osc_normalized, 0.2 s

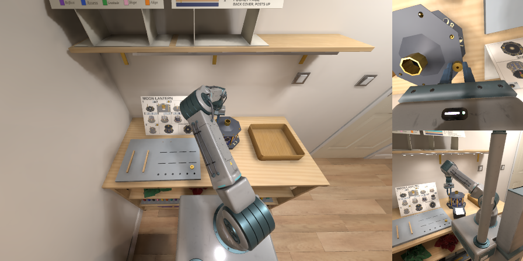R 670 8 156, -1 -1 -100, 10 99 -1, 24. Base. Head -1 49. Camera 2 149 811, 66 -1 -75, -1 -100 0

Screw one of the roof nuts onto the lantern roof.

[0.003, 0.007, 0.006, 0.007, 0.000, 0.176, 0.75, 0.000, 0.000, 0.000, 0.000, 0.000]
